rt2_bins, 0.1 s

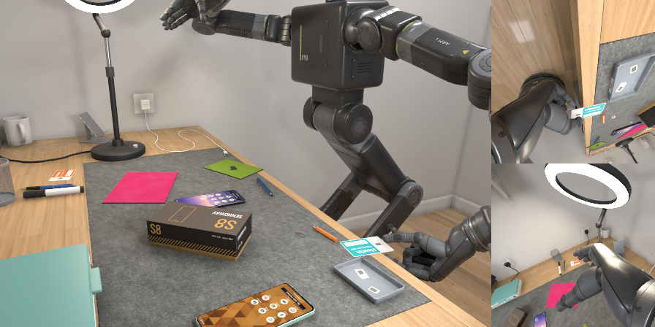R 473 -59 424, 47 62 -62, 79 -62 -2, 96, tips 15 -12 123, 21 106 124, 4 106 125, -13 107 122, -28 104 102. L 268 577 2, 50 -86 -9, 4 -8 100, 13, tips 15 -27 125, 15 -66 125, 6 -44 74, -10 -41 66, -21 -39 60. Camera 765 1015 377, -39 -86 -32, -91 41 1

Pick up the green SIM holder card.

0 128 128 128 128 128 128 0 128 128 128 128 128 128 128 128 128 128 128 128 128 128 128 128 128 128 128 128 128 221 128 128 128 128 128 128 128 128 128 128 128 128 128 128 128
